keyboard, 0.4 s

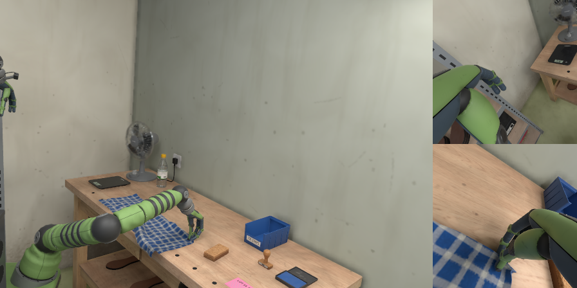R -41 799 1560, -6 100 -4, 80 7 60, 3, tips 15 35 146, 23 55 143, 6 50 144. L -936 308 1657, 0 100 0, 19 0 -98, 118, tips 15 27 141, 23 -110 144, 6 -110 144. Camera 816, 2 21 98, 100 -10 0

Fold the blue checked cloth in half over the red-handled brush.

R> d2 w1 x3 thumb -1 0 0 index 0 -5 0 middle 0 -3 0
